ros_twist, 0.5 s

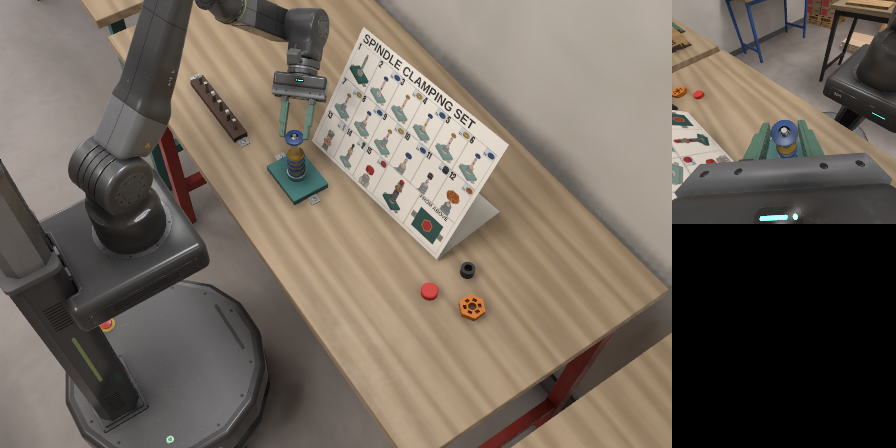R 435 -53 1006, -56 -60 -57, -73 68 0, 39. Base. Camera -72 -977 2249, 30 46 -83, 83 -55 0

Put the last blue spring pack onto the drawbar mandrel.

twist: {linear: {x: 0.000, y: -0.001, z: -0.075}, angular: {x: 0.00, y: 0.00, z: 0.00}}
gripper: {position: 0.033}
cmd_vel: {linear: {x: 0.000, y: 0.000}, angular: {z: 0.000}}
